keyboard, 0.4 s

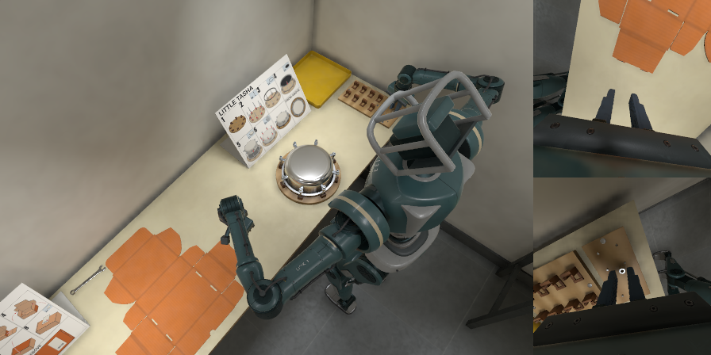R 497 1337 1073, 0 100 0, 62 0 -79, 18. L -172 1216 454, -1 100 -1, -85 0 53, 26. Base. Camera 1381, -6 88 48, 100 6 0

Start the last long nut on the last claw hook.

R> a1 f11
